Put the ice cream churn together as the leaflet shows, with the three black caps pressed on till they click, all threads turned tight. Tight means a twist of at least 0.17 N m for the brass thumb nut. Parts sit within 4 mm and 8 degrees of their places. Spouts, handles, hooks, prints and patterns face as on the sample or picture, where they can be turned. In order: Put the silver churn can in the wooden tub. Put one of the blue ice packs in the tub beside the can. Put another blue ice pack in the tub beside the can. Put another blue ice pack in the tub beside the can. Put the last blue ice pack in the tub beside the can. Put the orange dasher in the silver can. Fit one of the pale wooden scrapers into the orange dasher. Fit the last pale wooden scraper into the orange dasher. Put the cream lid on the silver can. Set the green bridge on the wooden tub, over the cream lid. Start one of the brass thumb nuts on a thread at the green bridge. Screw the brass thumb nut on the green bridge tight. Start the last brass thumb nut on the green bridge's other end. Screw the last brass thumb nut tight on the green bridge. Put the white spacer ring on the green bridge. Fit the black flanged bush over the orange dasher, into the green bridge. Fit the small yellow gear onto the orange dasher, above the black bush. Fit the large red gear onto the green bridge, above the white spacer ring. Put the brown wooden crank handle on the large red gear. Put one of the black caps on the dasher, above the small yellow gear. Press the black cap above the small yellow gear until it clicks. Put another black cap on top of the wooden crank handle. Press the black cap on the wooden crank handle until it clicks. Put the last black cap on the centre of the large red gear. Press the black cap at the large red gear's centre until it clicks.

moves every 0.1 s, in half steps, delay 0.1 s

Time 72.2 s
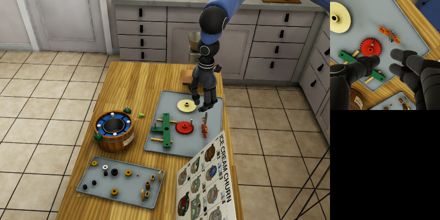C542 R542692474498600500555501417017t500479677i515519678m485519678e600569555

R520518501
R507508498
hold
hold
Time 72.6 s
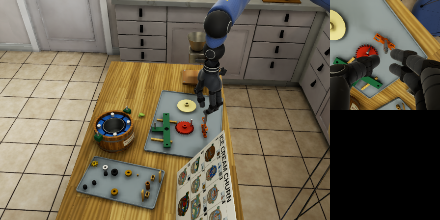C542 R545695474499600500555500417017t500479677i515519678m485519678e603571556

hold
hold
R501506498501502498500t500499500i500502500m500502500
R501518498
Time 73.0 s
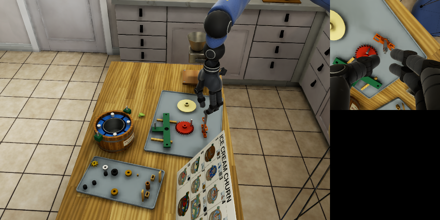C542 R546695474499600500555500417017t500479677i515519678m485519678e603571556

R503532497
R503538497
R501540498
R503540497e496522502
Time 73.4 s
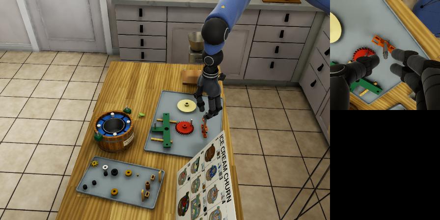C542 R546703474501600500554500416020t500478677i515521678m485521678e601575556

R503530497
R503516497
R501504496
hold
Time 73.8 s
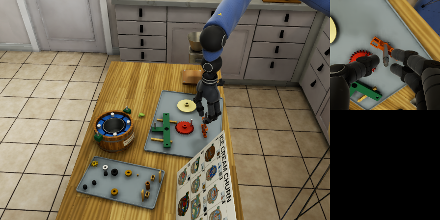C542 R546709474500600500554500416020t500478677i515521678m485521678e599578555

hold
Rt500510500i500490500
hold
Rt500508500
hold
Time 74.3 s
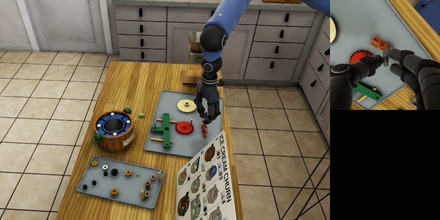C542 R546709474500600500554500416009t500486677i515514679m485521678e599578555

Rt500503499i500495499
Rt500505498i500492498
Rt500506497i500490497
Rt500508497i500489497
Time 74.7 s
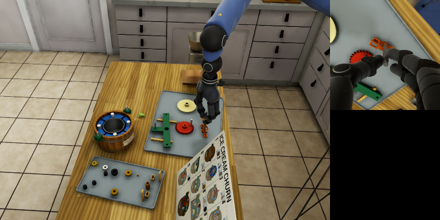C542 R546709474500600500554500416007t500487677i515512679m485521678e599578555

Ri500488496
Rt500509496i500488494
hold
hold
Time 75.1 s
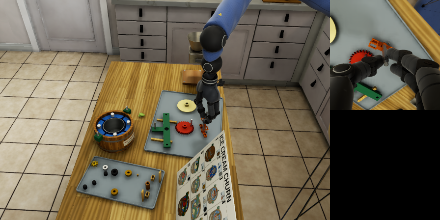C542 R546709474500600500554500416006t500487677i515511679m485521678e599578555

R503482497
R500462494
R483442480500502500500
R461434462500506500500e471462476
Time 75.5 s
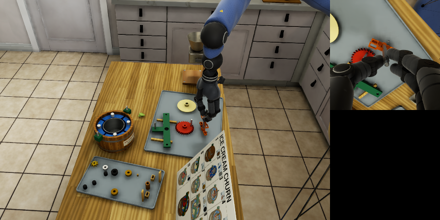C542 R545704473500600500554500416006t500488676i515512678m485521678e600577556

R427436450500514500500e444460455
R400448448501520498500e430470449
R384458458500526500500e428480442
R378462468500528500500e434484445
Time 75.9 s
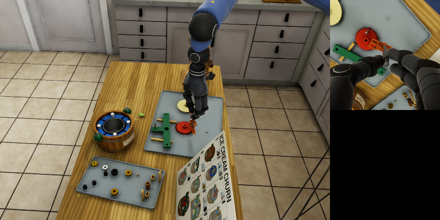C542 R528692464500600500545500411006t500488676i515512678m485521678e589569547

R376466482502530501500e439490446
R376468489500530503500e441496445
R375472497500528503500e446500449
R372474503500528503500e444504445
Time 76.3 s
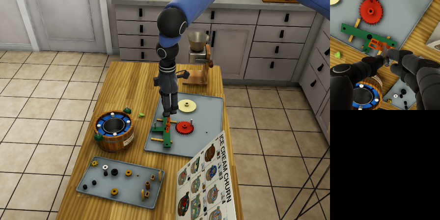C542 R502686461501600500524499403006t500488676i515512678m485521678e575566535

R371478507502530501500e444502440
R372482513502530501500e441482424
R372484515502528504500e440482419
R374486517502524504500e441502421
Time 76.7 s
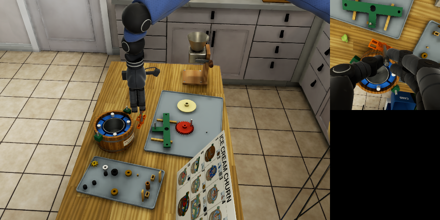C542 R474682463502600499503499400006t500488676i515512678m485521678e562564520

R385498516502518504500e441524424
R403508513502512504500e445530428
R437518507
R467518501
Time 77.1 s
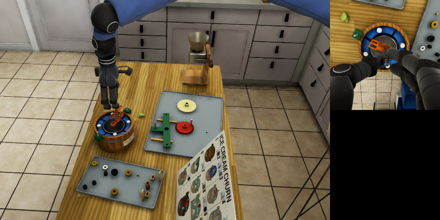C542 R451683465501600499491499400006t500488676i515512678m485521678e551565504

R489514501
R498506499
R501500498
hold
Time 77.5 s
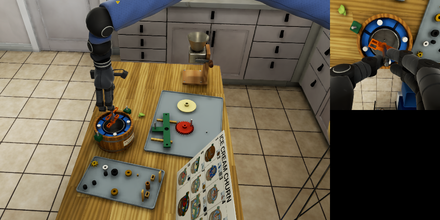C542 R448686466500600500491500400006t500488676i515512678m485521678e548568501

hold
R500508500497494497500
R500518503491490495500
R500532503
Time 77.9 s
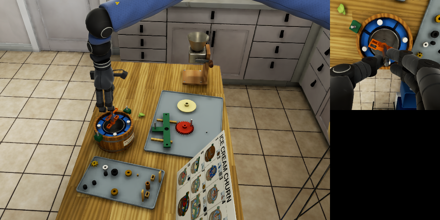C542 R448687466501600498493498400006t500488676i515512678m485521678e548569500

R502542501
R503550497500500500500
R503548497
R504540495
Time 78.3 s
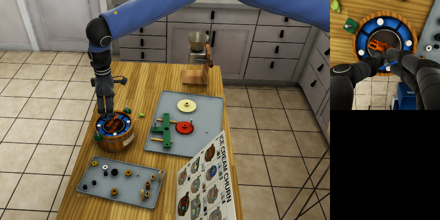C542 R448697466503600495495496400006t500488676i515512678m485521678e546575500

R504528498
R501514498
R503508497
hold
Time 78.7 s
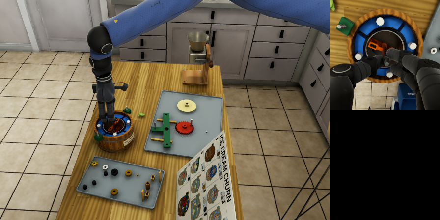C542 R448703466502600495495496400006t500488676i515512678m485521678e546580500

hold
hold
hold
R504498498
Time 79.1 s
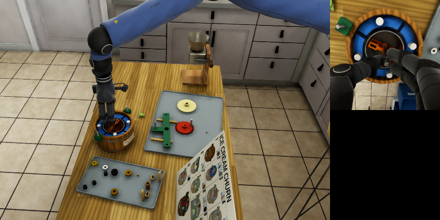C542 R448703466502600496495496400006t500488676i515512678m485521678e546580500

R504502498
R503506497
R503508497
R503508497
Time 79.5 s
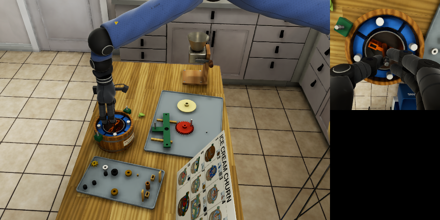C542 R448705466502600495495496400006t500488676i515512678m485521678e546581500

R503508497
hold
hold
Rt500500501i500498500
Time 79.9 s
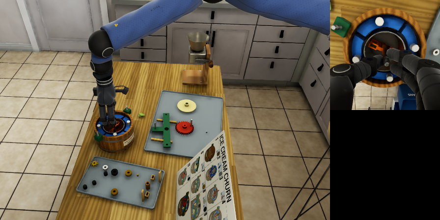C542 R448707466502600496495496400006t500488676i515512678m485521678e545582500

Ri500496499
Rt500500501i500495499
Ri500493498
Rt500503499i500491497
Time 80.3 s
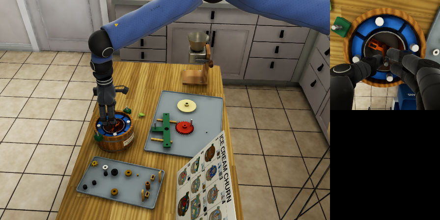C542 R448706466502600496495496400007t500486678i515512679m485521678e545582500

Rt500504498i500490496
R501498498t500490499i500503498m500514500
Rt500486498i500509498m500521503
Rt500487498m500523504
Rt500492500i500510501m500523502
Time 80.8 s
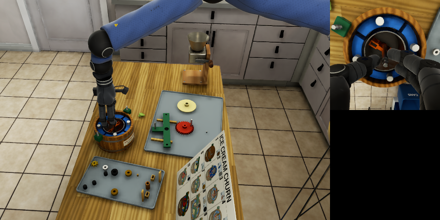C542 R448707466502600496495496400025t500477676i515515677m485535680e545582500

Rt500501501i500503501m500524500
Rt500505501i500499501m500524499
Rt500507501m500520499
Rt500505500m500515499
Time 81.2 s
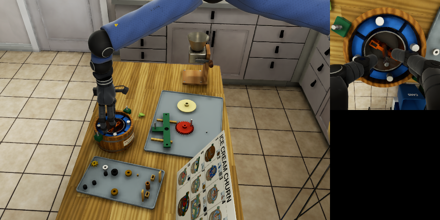C542 R448707466502600495495496400042t500476677i515520678m485563681e545582500

Rm500512499
Rm500510499
Rm500509499
Rm500508499
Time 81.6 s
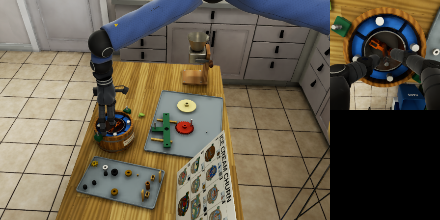C542 R448707466502600495495496400046t500480677i515519678m485577680e545582500

Rm500507499
Rm500507499
Rm500507499
R503492497
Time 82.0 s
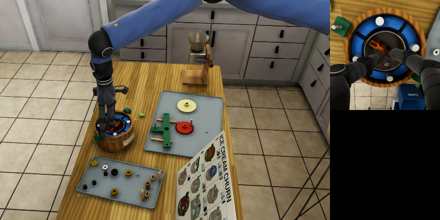C542 R448707466502600495495496400050t500480677i515519678m485587679e545582500

R503476497
R503458497
R504440495
R513438488500498500500
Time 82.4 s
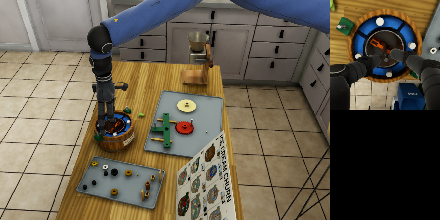C542 R448701466502600496495496400052t500480677i515519678m485590678e546580501

R531452466499496502500
R550474443497492503500
R570496420495482506500e526494540
R583508408491474511500e531500550
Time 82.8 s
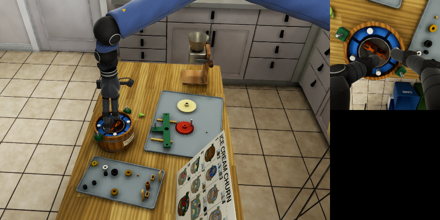C542 R455693458500600494500494400052t500480677i515519678m485590678e550574506

R588516402487470512500e531510550
R588522402487468512500
R588528402485468511500
R585530402485468511500
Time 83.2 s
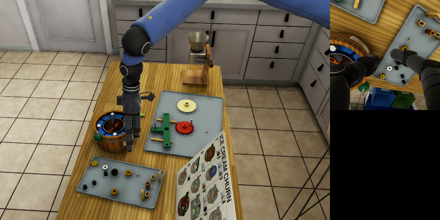C542 R473697438493599487522488403052t500480677i515519678m485590678e556574515

R585532402484468510500e514538527
R583534408485470508500e510536522
R574534416488478505500e501538508
R559536432492486504500e496538502
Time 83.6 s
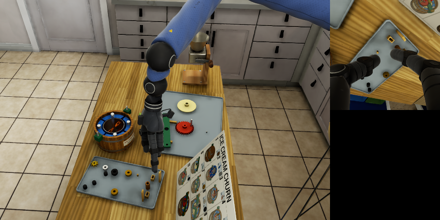C542 R490704419490596475544482412052t500480677i515519678m485590678e559580521

R537530456e496530499
R521526476497498500500e497524500
hold
R503500497
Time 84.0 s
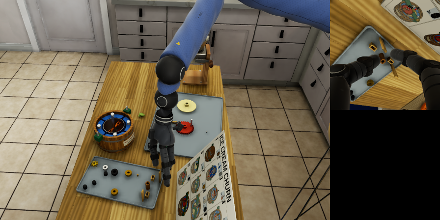C542 R497710410490595472548480414052t500480677i515519678m485590678e558586520

hold
hold
R502508494500494500500
R502518494500488500500
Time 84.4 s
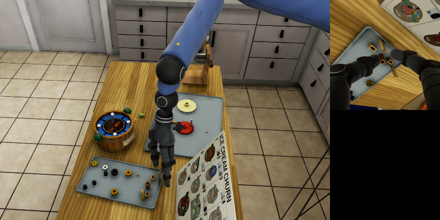C542 R497710410490595472548480415052t500480677i515519678m485590678e558586520

R502526494500490500500
R503528497
R503524497
R501514498
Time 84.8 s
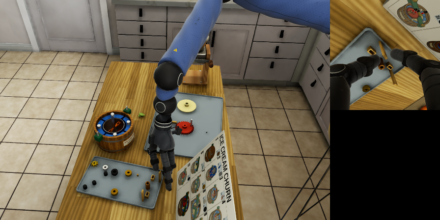C542 R497717410492595471552480417052t500480677i515519678m485590678e556589519

hold
R503500497
hold
hold
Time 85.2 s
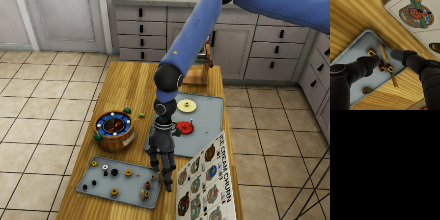C542 R497718410492595471552480417052t500480677i515519678m485590678e556591519

Rt500510499i500490499
hold
Rt500509499i500491499
hold
Ri500497499
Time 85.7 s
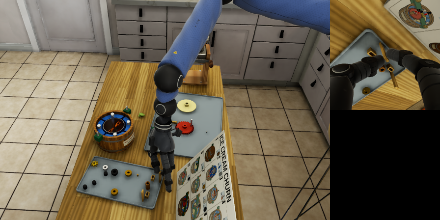C542 R497718410492595471552480417039t500489676i515510677m485590678e556591519

Rt500503499i500495498
Rt500504499i500494498
Rt500505499i500493498
Ri500492497
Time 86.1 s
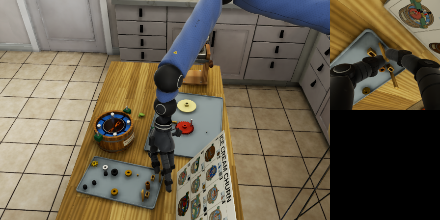C542 R497718410492595471552480417038t500490676i515509677m485590678e556591519

Rt500505498i500491496
hold
hold
R501482498
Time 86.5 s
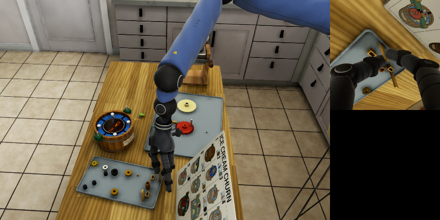C542 R497718410492595471552480417036t500490676i515509677m485590678e556591519

R498466499
R483454501e501472498
R465454510e498470493
R437452528e498472493
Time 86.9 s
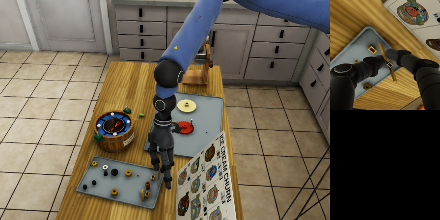C542 R496713410491595471552480417036t500490676i515509677m485590678e557588519

R418450548500504500500e503472500
R411452566500506500500
R414452577500506500500
R418452582502506501500
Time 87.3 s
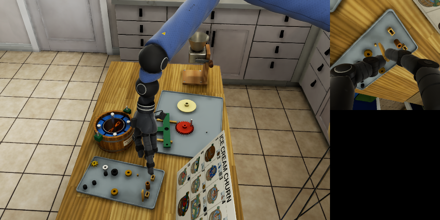C542 R480703420491595471551479416036t500490676i515509677m485590678e557581519

R422454586502506501500e503478500
R425458589502506501500e503480500
R426460592502506501500e498482493
R431470591
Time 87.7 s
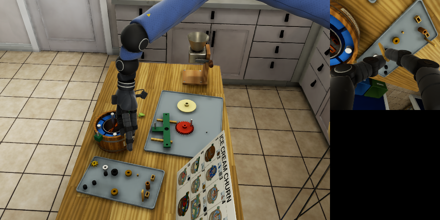C542 R463694439490595471547479414036t500490676i515509677m485590678e559576520

R435480587502504501500
R450502565
R468520541
R486530517
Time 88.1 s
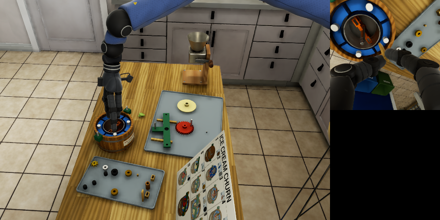C542 R449691457490595471545479413036t500490676i515509677m485590678e558575518

R497530503
R503518497
R503506497
R503500497
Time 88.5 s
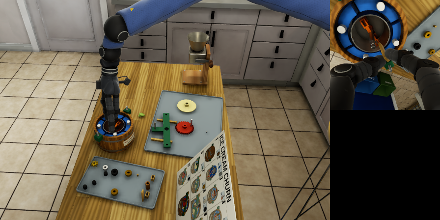C542 R447697459490595472545479413036t500490676i515509677m485590678e556579517

hold
hold
R497500495505506497500
R492504494512512492500
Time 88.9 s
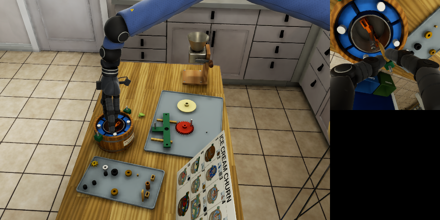C542 R447697459489595472545479413036t500490676i515509677m485590678e556579517

R486508488519516487500
R485510487521518484500
R485508487521518484500
R488508490519516487500
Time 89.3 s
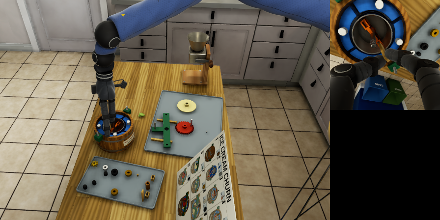C542 R444700458495598483534486407036t500490676i515509677m485590678e549579505

R495506493511510493500
R501504498
hold
R504500498
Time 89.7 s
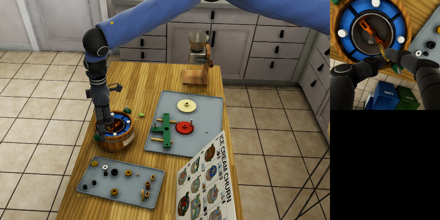C542 R443701458500600491526492404036t500490676i515509677m485590678e544579496

hold
hold
hold
hold
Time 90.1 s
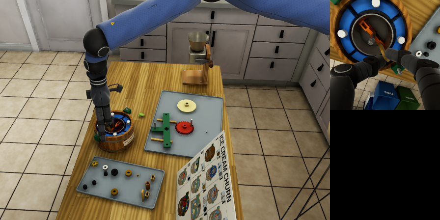C542 R443702457500600491526492404036t500490676i515509677m485590678e543580495

R503500500
R503502500
R503504497
R501502496
